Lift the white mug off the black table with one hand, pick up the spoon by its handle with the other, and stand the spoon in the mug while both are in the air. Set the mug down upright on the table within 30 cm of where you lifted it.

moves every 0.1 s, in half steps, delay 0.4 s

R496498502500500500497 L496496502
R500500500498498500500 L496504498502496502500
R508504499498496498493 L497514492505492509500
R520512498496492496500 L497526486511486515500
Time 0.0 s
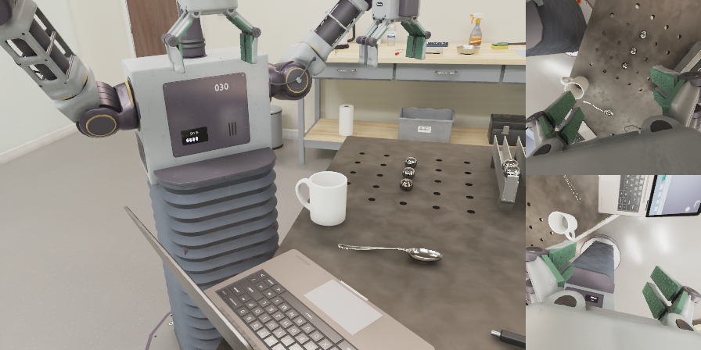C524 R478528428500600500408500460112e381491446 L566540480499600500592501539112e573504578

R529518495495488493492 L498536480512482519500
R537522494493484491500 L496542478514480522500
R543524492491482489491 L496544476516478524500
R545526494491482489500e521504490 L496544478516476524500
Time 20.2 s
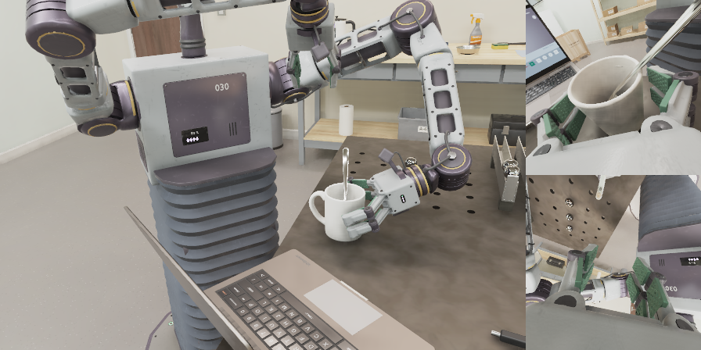C524 R524541461511581558402500520060e416505432 L533604435406534494493500600106e590527522

L530486503
L546478505e500496504
L558470506
L562464506
L562458506
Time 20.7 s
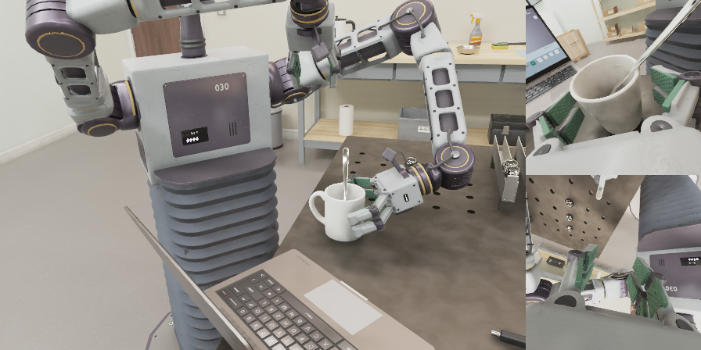C524 R524541461511581558402500520060e416505432 L535604435406534494493500600112e591527522

L558448506
L552440505
L544436504
L534440503e494486501
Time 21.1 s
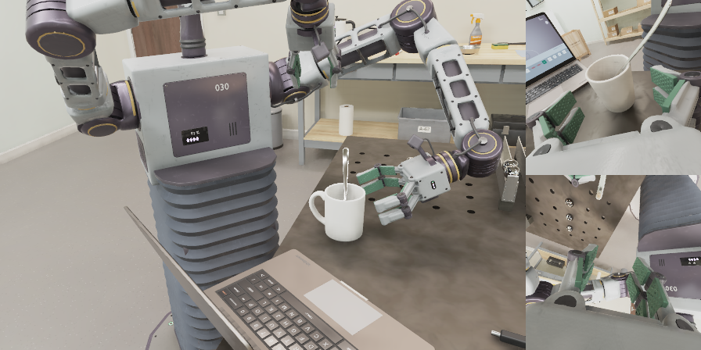C524 R524541461511581558402500520060e416505432 L547598436406534493493500600112e591526526

L522452502
L512468501
L504484502
hold
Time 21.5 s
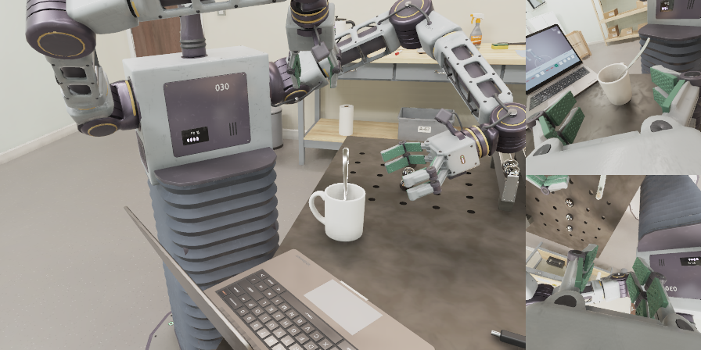C524 R524541461511581558402500520060e416505432 L560585437406534493493500600112e592524530

hold
hold
hold
hold
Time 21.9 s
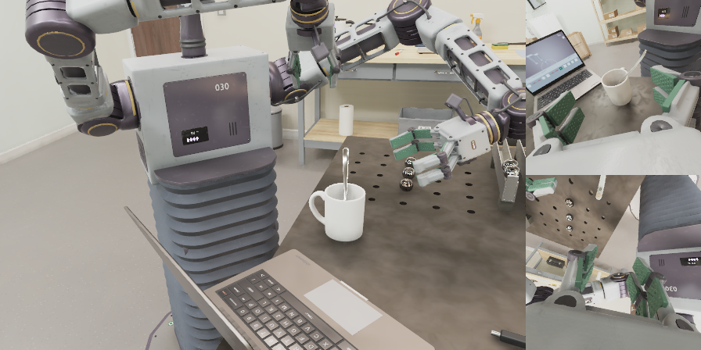C524 R524541461511581558402500520060e416505432 L563579437406534494493500600112e591522531

hold
hold
hold
hold
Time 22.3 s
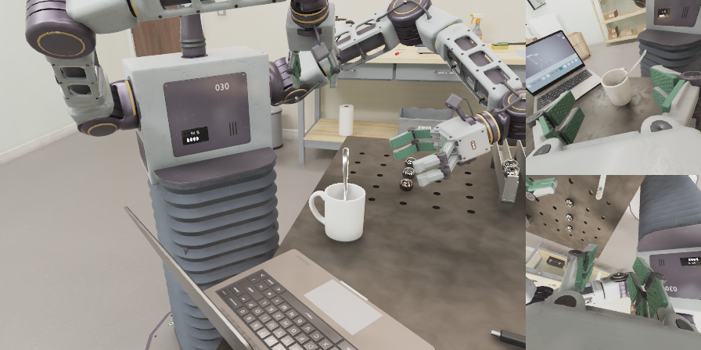C524 R524541461511581558402500520060e416505432 L563579437406534494493500600112e591522531

hold
hold
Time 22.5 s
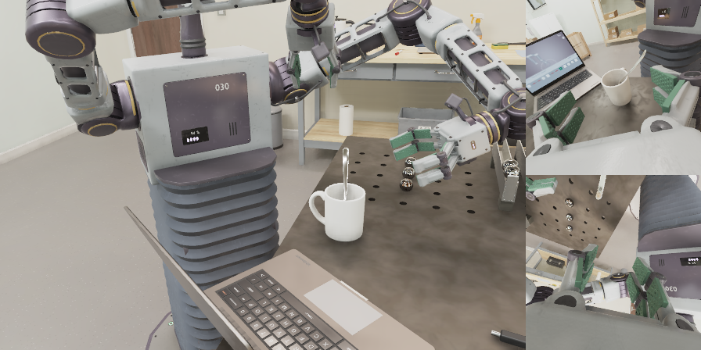C524 R524541461511581558402500520060e416505432 L563579437406534494493500600112e591522531

hold
hold
hold
hold
hold
L498496502
done
